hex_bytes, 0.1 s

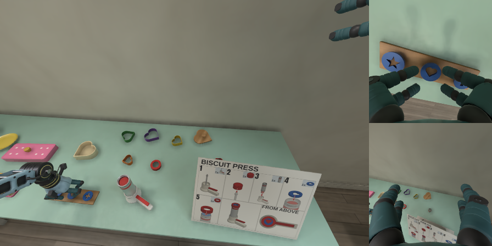R 299 48 268, -23 50 83, 97 9 22, 112, tips 19 -66 131, 19 66 131, -19 66 131, -19 -66 131. L -525 702 237, 0 100 0, 98 0 19, 36, tips 19 26 111, 19 -26 110, -19 -26 111, -19 26 110. Base. Head 0 45. Camera 731, 0 71 71, 100 0 0

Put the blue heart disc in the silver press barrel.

8008008008008008000008008008008008008008008008008008008007FB7FF83A8017F1800BB78007EA7F980081D7FA8008157F98007E37F9800800800800800
